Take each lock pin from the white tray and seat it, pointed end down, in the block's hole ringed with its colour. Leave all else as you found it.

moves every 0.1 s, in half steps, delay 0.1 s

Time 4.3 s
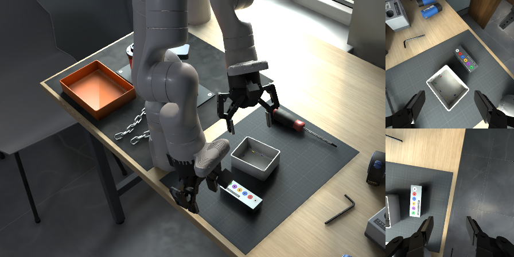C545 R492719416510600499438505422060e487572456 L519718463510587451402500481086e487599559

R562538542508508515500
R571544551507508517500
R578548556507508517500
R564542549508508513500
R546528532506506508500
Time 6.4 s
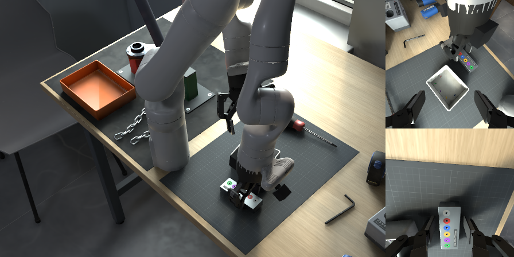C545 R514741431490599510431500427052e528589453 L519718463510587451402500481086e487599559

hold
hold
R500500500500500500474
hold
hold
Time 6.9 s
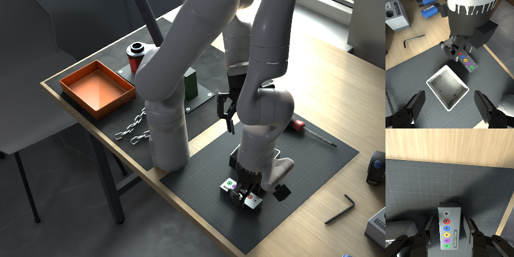C545 R514741431490599510431500428047e528589453 L519718463510587451402500481086e487599559

hold
hold
hold
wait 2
R504496499500496500500
R511492499500490500500
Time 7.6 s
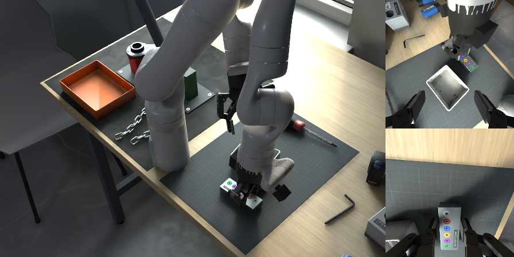C545 R514741431490599510432500427035e528589453 L519718463510587451402500481086e487599559

R524492498500480500500e508502528
R537496496500470500500
R540500494499466502500
R537504496500468500500
R523506499500480500500
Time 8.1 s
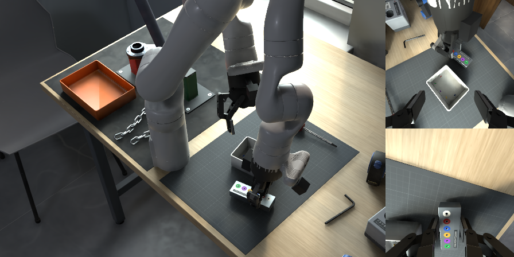C545 R523740429488599506453500412035e531590459 L519718463510587451402500481086e487599559

R511504499500492500500
R504502501
hold
hold
R498500499500500500517
hold
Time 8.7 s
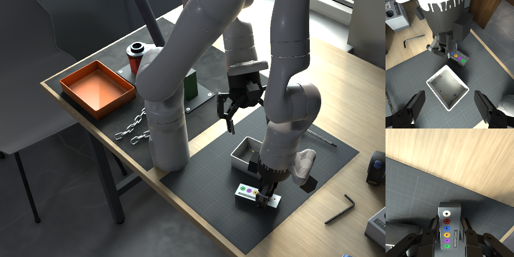C545 R525741430487599506457500410035e532591459 L519718463510587451402500481086e487599559

hold
R500500500
hold
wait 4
R500480500
R500458500
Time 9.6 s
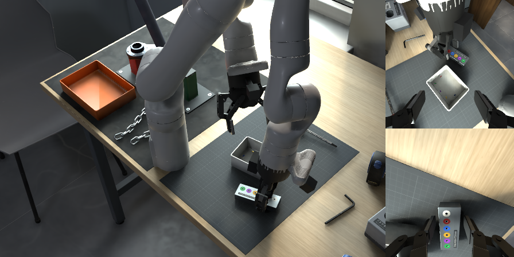C545 R524741429487599506456500410053e530590460 L519718463510587451402500481086e487599559

R502452501
R498460499501498498500
R490474499504490489500
R480488497506484481500e426464444
R478494497505486479500e423468434 L501502503503504499500
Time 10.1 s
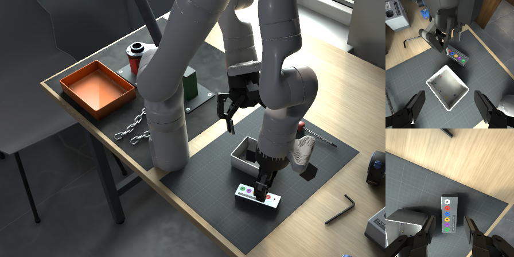C545 R523731429493600507461504408053e516581458 L519718463510587451402500481086e487599559

R482494496504488480500e431476447 L505502504508506496500
R484494497504488482500e439482454 L507504504510506495500
R484494497502488482500e441486457 L504504506510508495500
R484496497502488482500e441488457 L506504506508508496500
R482496496503490484500e443492458 L507502504508506496500
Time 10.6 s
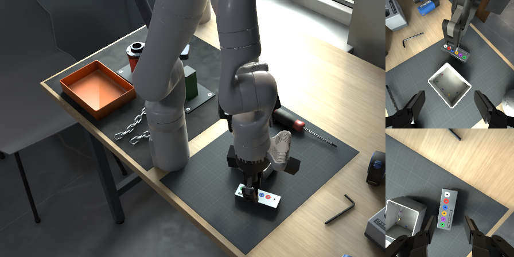C545 R518729428510599510474513404053e499577445 L520719465510589456401505487086e485601557

R482494496503490484500e444494460 L507504504510508495500
R484496499506488483500e446498459 L508504507515512494500
R484496497506488483500e449502456 L511506510517514493500
R484496497506488483500e451504456 L511506510517516493500
R484496497506488483500e451506458 L509506510517516493500
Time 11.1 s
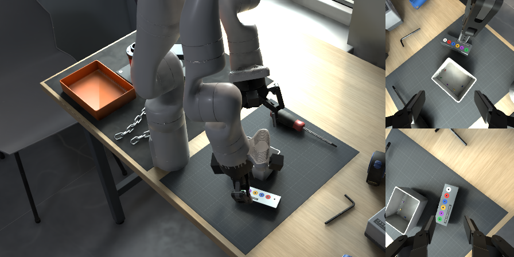C545 R514728428523596516488519403053e485576435 L522720467511594466401511498086e485605554

R484496497506490483500e451510456 L511508510519514494500
R484496497506490483500e451510458 L509508510519514494500
R482498496504490480500e443514458 L513508511519516494500
R482498496501490477500e432516458 L513508511518518496500e527522484
R482496498499488477500e427518461 L513506511520518496500e537520485
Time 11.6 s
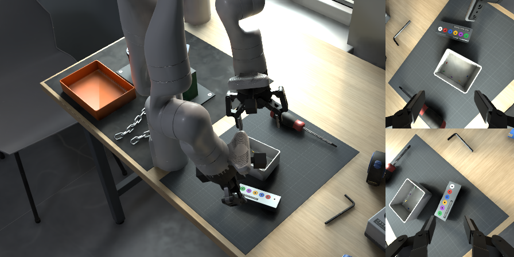C545 R509727427538590522502523403053e469579424 L525722470513597481403516516086e487610549

R482496498499490478500e424520464 L511506510520516496500e533524484
R482498496499490477500e423524466 L509508510520516496500e527528482
R480496496498490476500e413528469 L515512511522518497500e532536479
R476496496492490472500e393532479 L516520514523522499500e535548472
R475496498489488471500e379538489 L518528515527526501500
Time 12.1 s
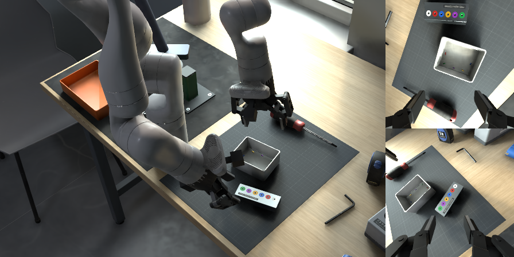C545 R504726426554580525517519403053e446586416 L529724473515599498408514536086e496619544

R473496497487488470500e372546497 L516532516530526499500
R474494496487490470500e378550505 L516548516530524499500
R479496495491492472500e392552506 L515580513527522501500
R484498499494492479500e422544506 L513588513520518503500
R492500499 L504550506510508501500
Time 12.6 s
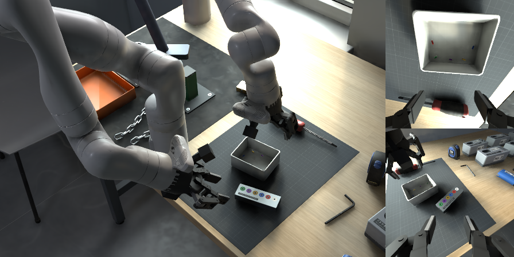C545 R497725425572566523530501405053e416598417 L534739477517596521419502558086e501644533

L501506496
hold
hold
R500500500500500500500
hold
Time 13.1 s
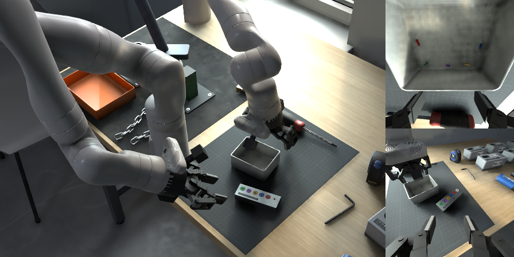C545 R497725425573564524531500405053e416599417 L534743477517596522420500560086e502646533

L500500500
hold
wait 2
L500470500500500500460
L499442497499502502460
L491440484494506506460
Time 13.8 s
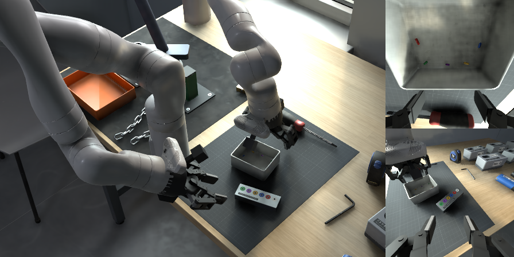C545 R497725425573564524531500405053e415599417 L534739477517596522420500560086e502642534

L480466477489512513500
L467478461482520521460
L463472446474524527462
L469482454478520522500
L479498474485512514500
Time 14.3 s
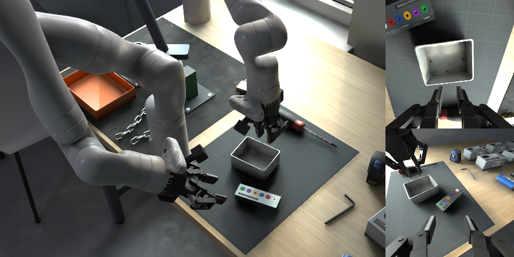C545 R497725425573564524531500405053e415599417 L527728467502600505431498572012e507633538

L485504487491506508500
hold
hold
hold
hold
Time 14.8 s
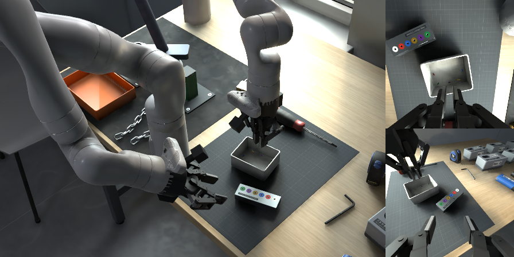C545 R497725425573564524531500405053e416599417 L524728464498600500434499575012e507632539

hold
L500502500
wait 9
L500498500
hold
hold
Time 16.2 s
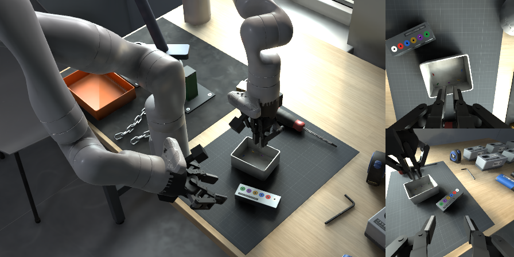C545 R497725425573564524531500405053e416599417 L524729464498600500434499575012e507632539

hold
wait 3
L500508500500498500500
L502520501
L501540503
L501552503500498500500
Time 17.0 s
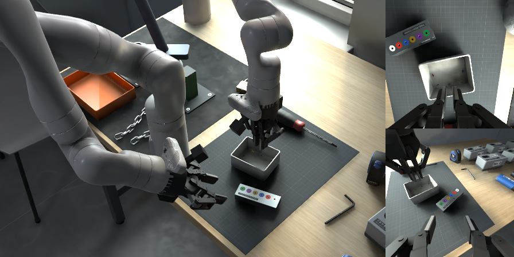C545 R497725425573564524531500405053e416599417 L525733465498600500433499574012e508633538

L502546501
L502532501
L500520500
L501512498
L500506500
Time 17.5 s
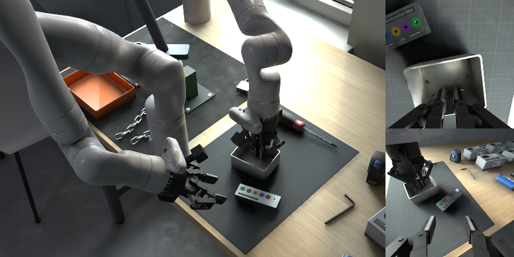C545 R497725425573564524531500405053e416599417 L525741464498600499432499574012e508636537

hold
hold
hold
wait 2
L499512504501500503500
L498518506
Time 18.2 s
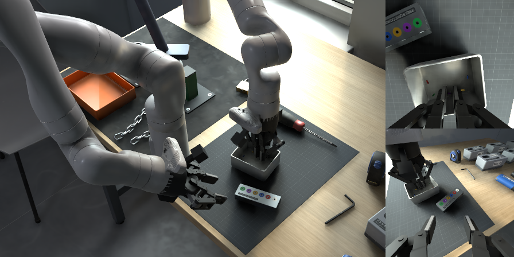C545 R497725425573564524531500405053e416599417 L525741464498600499432499574012e508636537

L498520506504500501500
hold
hold
L497520508502500501495
hold
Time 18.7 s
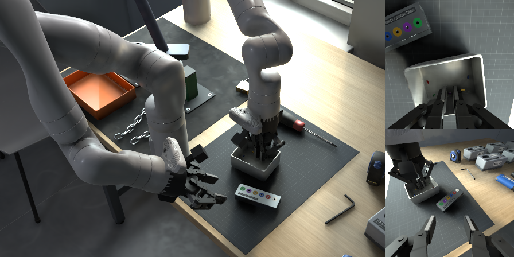C545 R497725425573564523531500405053e416599417 L525741464498600499432499574012e508637537

hold
hold
hold
hold
L498504506501500503500
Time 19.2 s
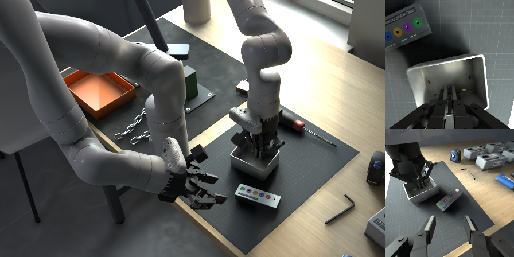C545 R497725425573564523531500405053e416599417 L525741464498600499432499574006e508636537

L497486503
L497452497
L498422487498498499500
L500440475494484498500
L501486465490468499500
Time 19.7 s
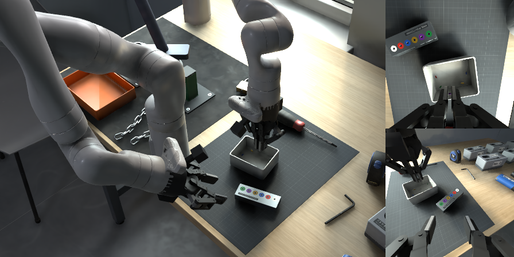C545 R497725425573564524531500405053e416599417 L525729462498600497429501570004e508633539

L505508449485454499500e477518488
L507500435481448500500e463520483
L502500456487466500500
hold
L501502498498498499500
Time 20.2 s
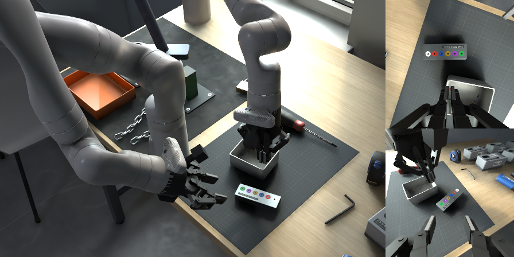C545 R497725425573564523531500405053e416599417 L526729451501599487410507543004e503637536

hold
hold
hold
L499498515504510499509
L499498529508522501500
